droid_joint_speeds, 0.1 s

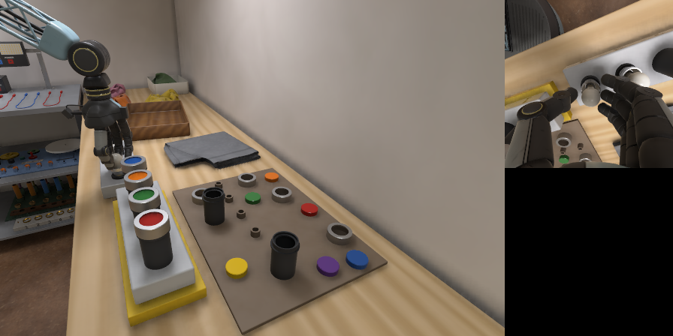R joints -44 63 -66 123 -103 -56 99, 587 -67 911, 0 0 -100, 98 18 0, 41, tips 0 -32 175, 30 30 178, 0 32 178, -30 29 178. Torso joints 584. Camera -123 -554 1279, 88 9 -46, 11 -99 2

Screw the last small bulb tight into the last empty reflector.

[0.07, -0.14, 0.13, 0.01, -0.10, 0.16, -1.54, 0.73, 0.000, 0.000, 0.000, 0.000, 0.000, 0.000, 0.000, 0.000, 0.000, 0.000, 0.000, 0.000, 0.000]
